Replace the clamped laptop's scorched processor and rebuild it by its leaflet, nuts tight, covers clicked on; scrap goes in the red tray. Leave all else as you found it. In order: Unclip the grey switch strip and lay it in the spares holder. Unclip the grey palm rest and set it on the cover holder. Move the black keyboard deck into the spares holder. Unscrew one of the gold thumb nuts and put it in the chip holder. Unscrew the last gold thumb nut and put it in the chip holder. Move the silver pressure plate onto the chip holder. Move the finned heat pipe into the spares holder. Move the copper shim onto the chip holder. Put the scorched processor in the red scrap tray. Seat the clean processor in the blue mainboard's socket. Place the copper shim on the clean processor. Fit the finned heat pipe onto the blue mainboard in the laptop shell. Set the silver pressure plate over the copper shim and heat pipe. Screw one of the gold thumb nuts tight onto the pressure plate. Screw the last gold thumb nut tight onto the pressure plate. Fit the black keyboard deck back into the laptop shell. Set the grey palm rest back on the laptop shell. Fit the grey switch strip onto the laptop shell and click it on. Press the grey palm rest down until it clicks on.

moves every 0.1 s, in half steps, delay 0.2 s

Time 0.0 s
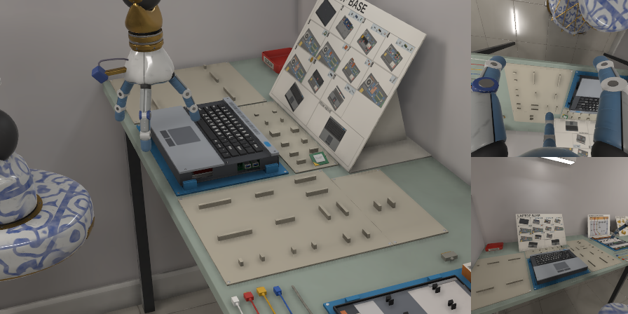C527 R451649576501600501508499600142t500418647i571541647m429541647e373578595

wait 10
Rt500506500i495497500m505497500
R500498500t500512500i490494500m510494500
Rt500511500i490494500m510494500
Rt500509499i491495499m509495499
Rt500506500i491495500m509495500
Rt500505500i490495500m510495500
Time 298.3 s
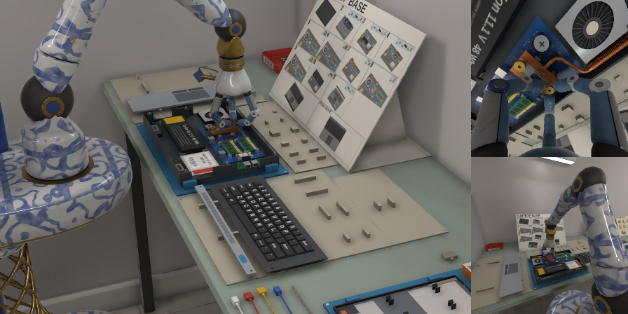C527 R487700682500600500577500564020t500482632i515509632m485509632e426589659

R500500500501386498500
R500500500502384501500e505500485
R500500500502384501500
R500498500501386498500
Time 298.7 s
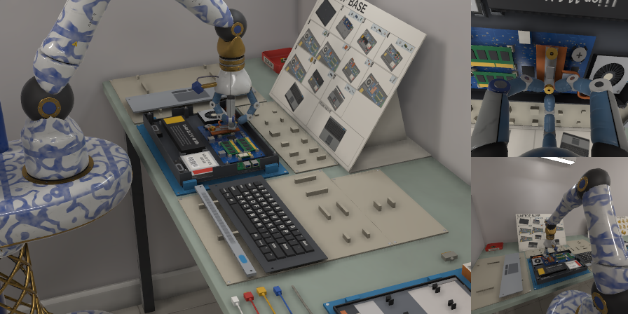C527 R487700682500600500502500600020t500482633i515509632m485509632e428590654

R499498497501386498500
R500498500500384500500
R500500500500384500500
R500500500503384499500
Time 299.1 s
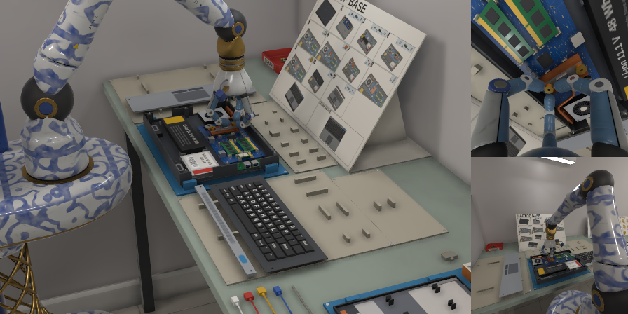C527 R487700681500600500425500567020t500482633i515509632m485509632e430590650

R498498499503394499500
R501498498500434500500
R500500500500476500500
hold
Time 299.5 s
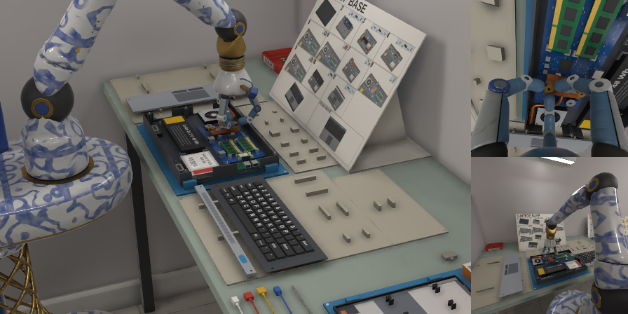C527 R487700681500600500400500493020t500482633i515509632m485509632e432591645

hold
R500500500t500503500i498499501m502499500
R500502500500502500500t500505500i496498501m504498500
R500500500500504500500t500505500i496498500m504497500
R500500500500508500500t500505500i495497500m504497500
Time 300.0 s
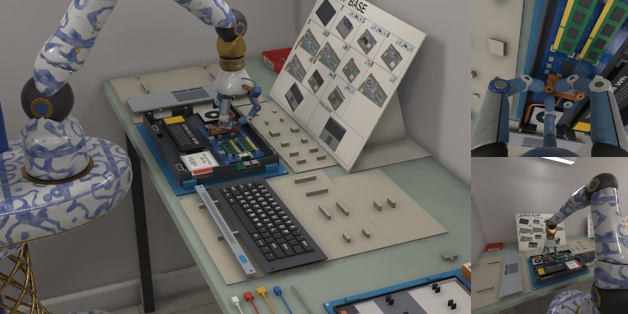C527 R487700681500600500401500489019t500483633i515509632m485509632e432591644

R500500500500524500500t500499500i495497500m504497500
R498500499500544500500t500501499i499499499m501500500
R498502499499574502500t500505496i495497495m505497496
R500502500499600502500t500509494i490495491m510494492
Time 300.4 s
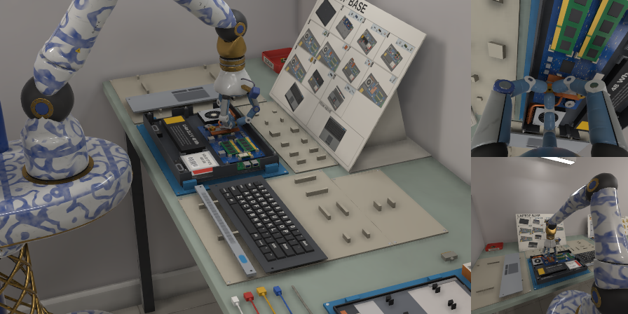C527 R487700681500600500400500498010t500487634i511506634m489506633e432591645

R500502500497610501500t500510494i489495492m511493492
R500500500497612501500m510493492
R500502500500614500500t500510494i489494492m511493491
R498502499500616500500t500510493i488493490m512492490
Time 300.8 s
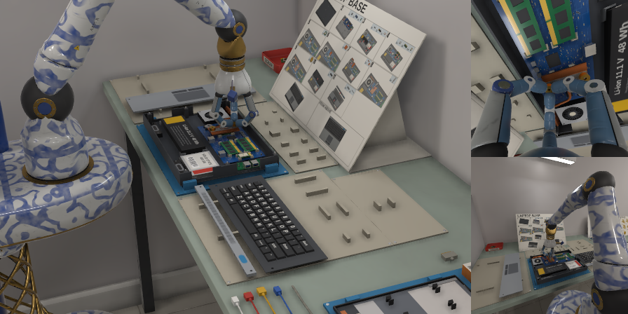C527 R487700682500600500420500560009t500487633i511506632m489506632e431590649

R498502499499614502500
R498502499497614501500
R498502499497614501500
R498502499500614500500
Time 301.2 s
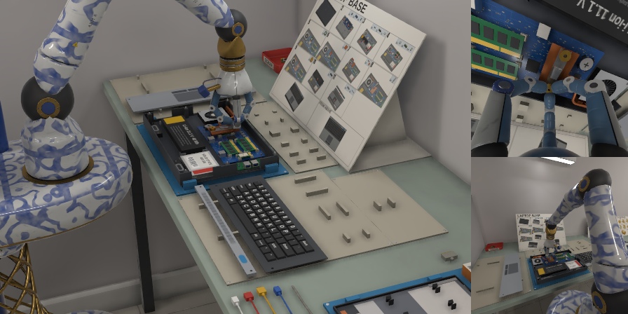C527 R487700682500600500493500600009t500487633i511506632m489507632e429590653

R498502499500614500500
R497502501498614499500
R497502501497614501500
R497502501500614500500
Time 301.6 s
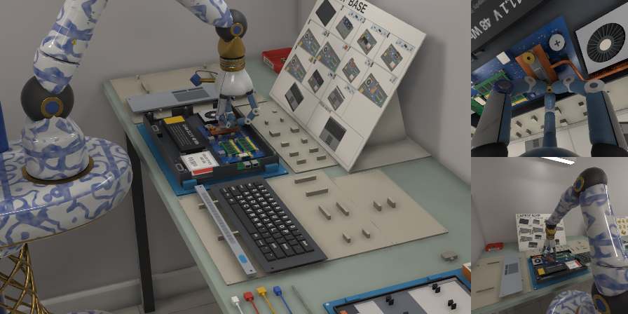C527 R487700682500600500571500571009t500488633i511506632m489507632e427590658

R497502501500614500500
R497502501500614500500
R497502501498614499500m512490490
R497502501498614499500
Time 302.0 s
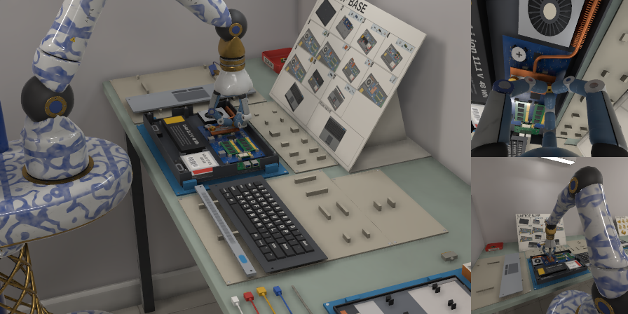C527 R487700682500600500600500493009t500488633i511506632m489507632e425590662

R497502501498614499500
R497502501500614500500
R499502502500614500500
R499502502498614499500
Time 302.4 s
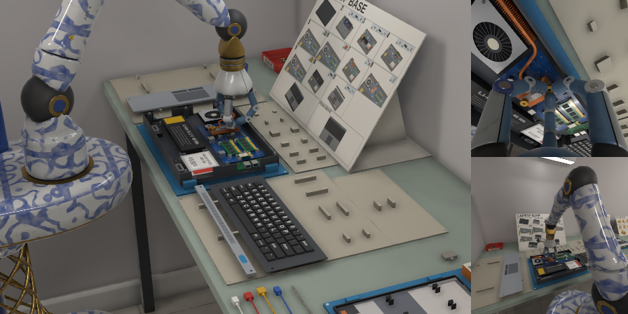C527 R487700682500600500568500427009t500488633i511506632m489507632e424591667

R499502502498614499500
R499502502498614499500
R499502502498614499500
R499502502498606499500
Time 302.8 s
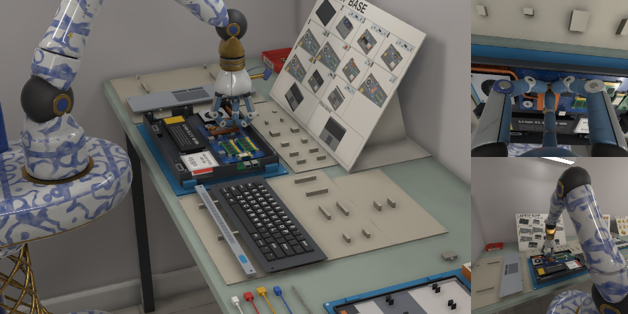C527 R487700682500600500479500402009t500488633i511506632m489507632e422592673

R499502502498566499500
R499502502500524500500m511489489
hold
hold
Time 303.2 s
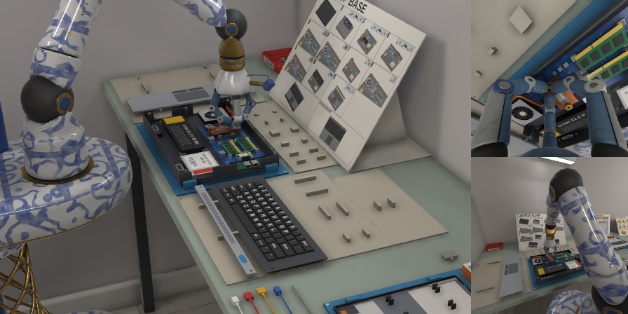C527 R487700682500600500421500439009t500487633i511506632m490507632e420594678

R499500502t500508495i491495493m509492492
R499500502500494500500t500503499i497498498m503497498
R499500502500482500500t500499500i501500500m499500500
R500500500500464500500t500498500i501501500m499501500
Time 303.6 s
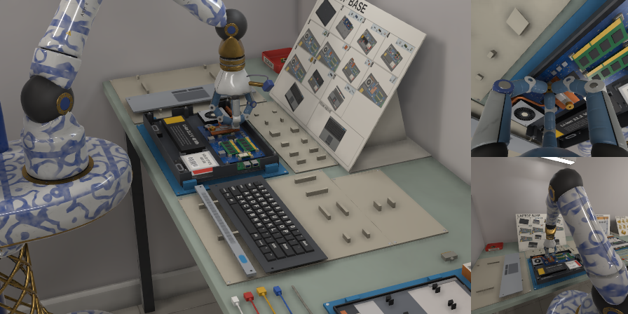C527 R487700682500600500419500441009t500487633i511506632m489507632e420594678

R500502500500430500500t500498500i502501500m498501500
R500502500500400500500t500497500m497502500
R500500500499388502500t500497500i503501500m496502500
R500500500501386503500t500497500i503501500m496503501
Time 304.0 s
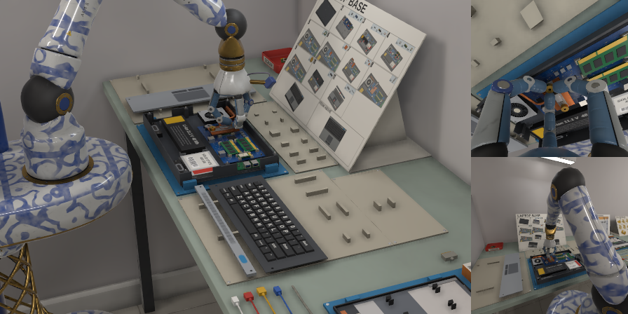C527 R487700682500600500440500420012t500486633i512508633m488507632e421593676

R500500500502384501500i502501500
R501500498502384501500
R498500499502384501500m498502501e505496480
R500500500502386501500
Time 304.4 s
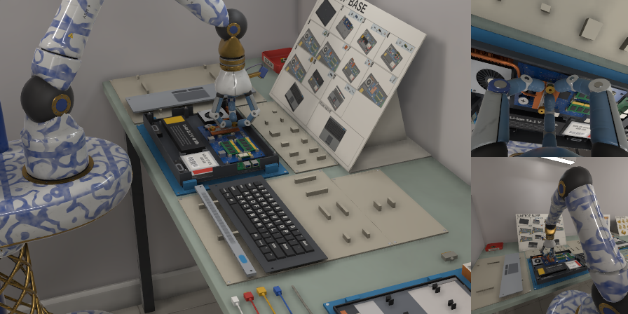C527 R487700682500600500520500402019t500482633i515509633m485509632e423591670

R500498500502386501500m500499500
R501498498500384500500m501499500
R500500500500384500500
R500500500502386501500
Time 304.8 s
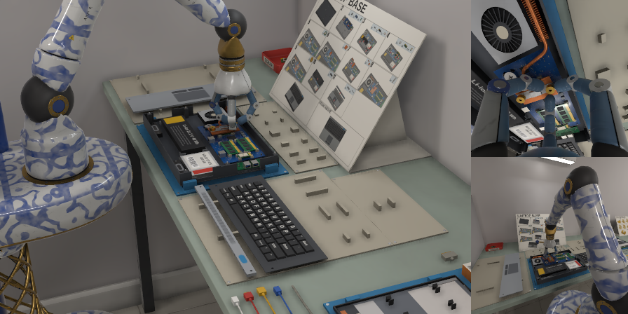C527 R487700682500600500588500452021t500482633i515509633m484510633e424590665

R500500496502386501500
R501500489500384500500
R504500484500382500500t500501499m504499499
R510500476500384500500t500501499
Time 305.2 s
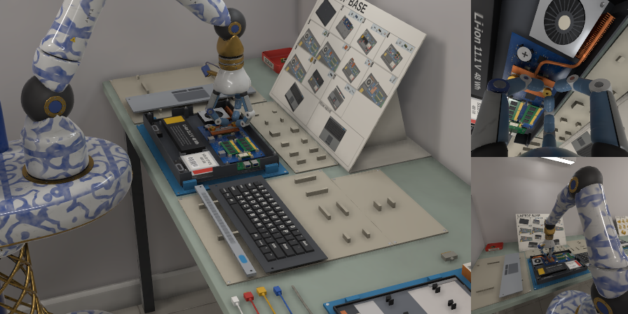C527 R486700684500600501594500535022t500481633i515509633m481510634e426590661

R518498473500382500500m504497498
R504500496501382503500
R498500504500382500500m500499500
R500500500503384499500m499500501
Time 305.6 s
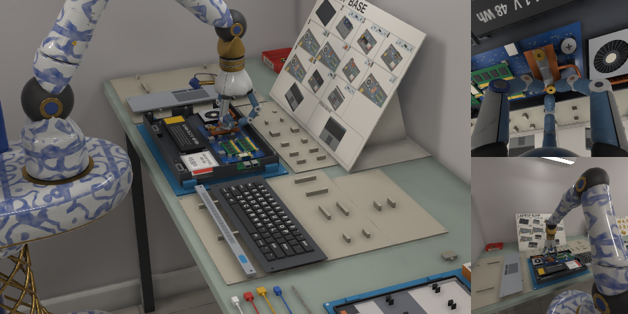C527 R487700681500600500535500594019t500483632i515509633m485509633e428590655

R500500500502384501500
R500500500500384500500m499501500
R499500497501384498500e505500485
R500498496501386498500i501496500
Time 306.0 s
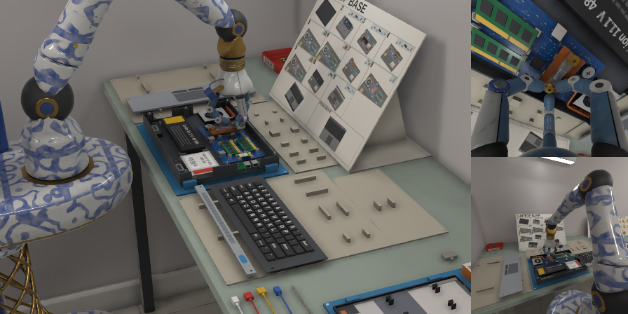C527 R487700682500600500450500587019t500483632i514512633m485508633e430590651

R499498497500386500500i502496500
R500500500500392500500
R500500500501432498500
R500500500502476501500
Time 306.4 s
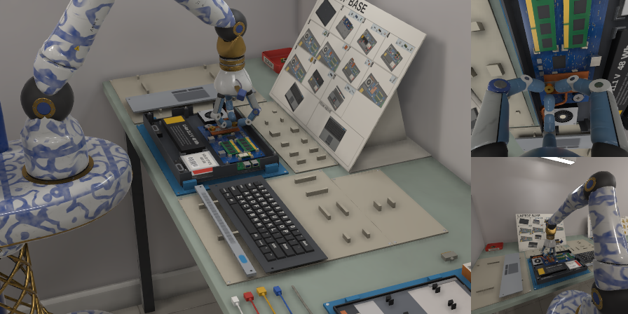C527 R487700681500600500402500519019t500483632i515509633m484509633e431590647

R499498502500496500500
R500500500500500500500
hold
Rt500504500i496498500m504498500
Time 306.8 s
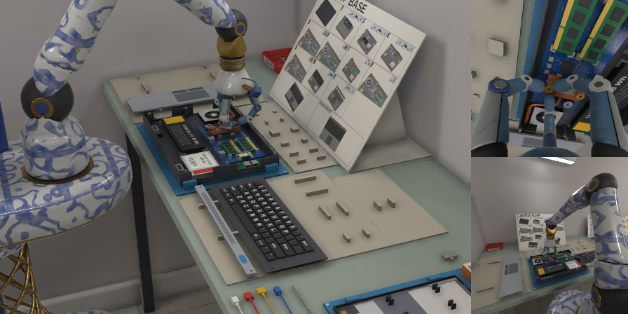C527 R487700681500600500401500488019t500483632i515508632m484509633e432591645

R500502500500502500500
R500502500500504500500t500504500i496498500m504498500
R500500500500506500500i496498500m504497500
R500500500500516500500t500498500i498499500m504497500
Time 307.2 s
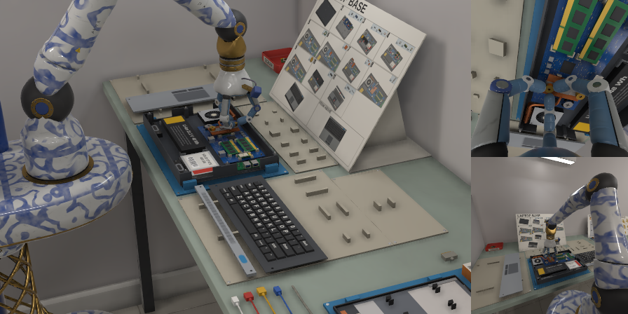C527 R487700681500600500401500489014t500486632i513507632m487508633e432591645

R498500499500532500500t500501499i497499498m503498498
R500502500500560500500t500503498i496498496m504498496
R500502500499592502500
R500502500499610502500i497498498
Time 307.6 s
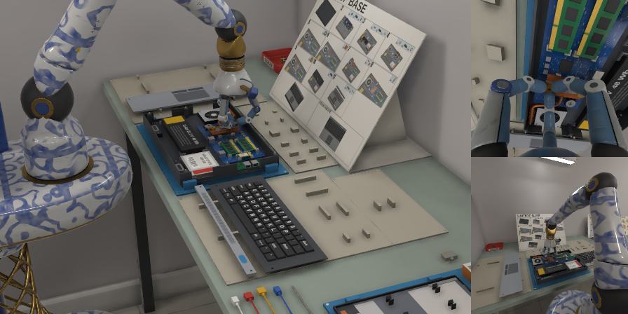C527 R487700682500600500400500502010t500485632i511506633m489506633e432591646

R500502500499614502500m503498498
R498502499498614499500
R498502499498614499500
R498502499499614502500
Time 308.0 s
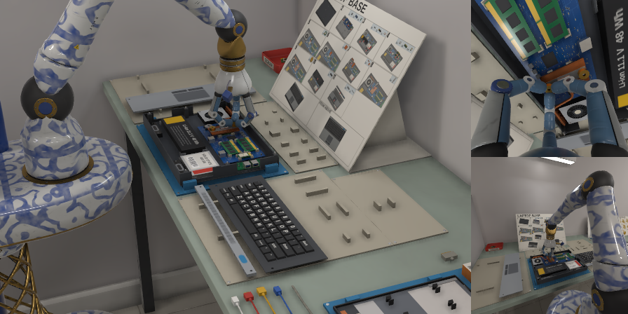C527 R487700682500600500429500570010t500486632i511506632m489506632e430590650

R498502499499614502500
R498502499500614500500m503497498
R498502499500614500500
R498502499499614502500
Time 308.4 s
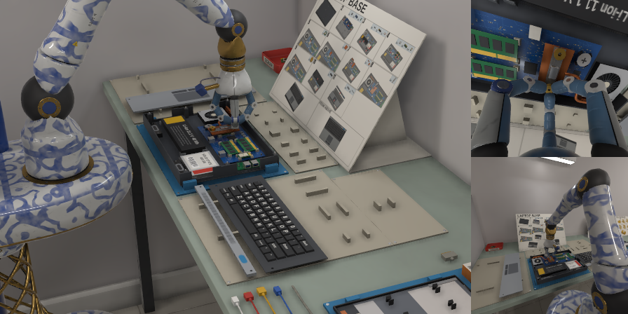C527 R487700682500600500506500600010t500487631i510506632m489507632e428590655

R498502499497614501500
R498502499498614499500
R498502499500614500500
R498502499500614500500
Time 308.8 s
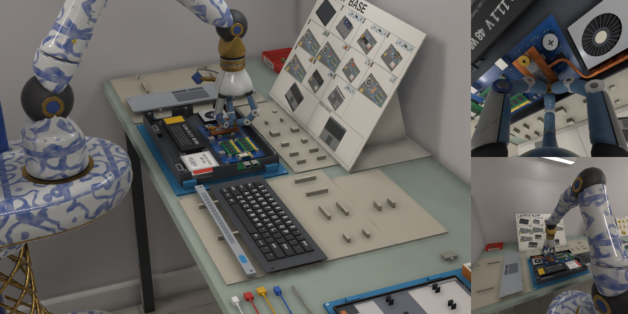C527 R487700682500600500579500561010t500487631i511506632m489507632e427590659

R497504501498614499500
R497504501498614499500
R497502501500614500500
R497502501500614500500
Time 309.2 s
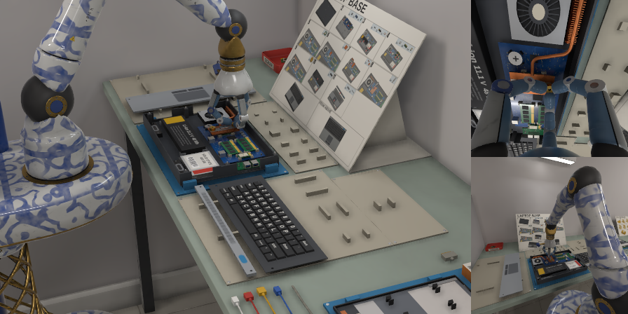C527 R487700682500600500598500480010t500487631i511506632m489506632e425590664

R497504501498614499500
R499504502498614499500
R498502499498614499500
R498502499500614500500
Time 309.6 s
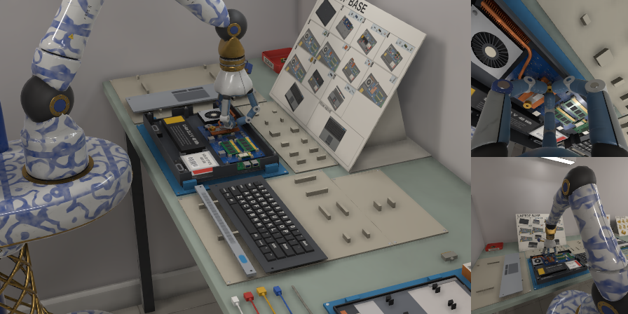C527 R487700682500600500558500419010t500487631i511506632m489506632e423591668

R499504502500614500500
R499504502498614499500
R500502500498614499500
R500502500498584499500
